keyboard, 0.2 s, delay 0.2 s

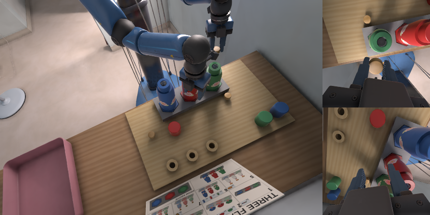R 38 582 341, -1 100 -1, -79 0 61, 52. L 153 588 553, 1 98 -22, -100 0 -4, 31. Base. Camera 829, -14 89 43, 99 15 0

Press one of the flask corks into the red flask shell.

R> a40 f19 s27 k2 q13 L> a39 r3 s35 i1 x13
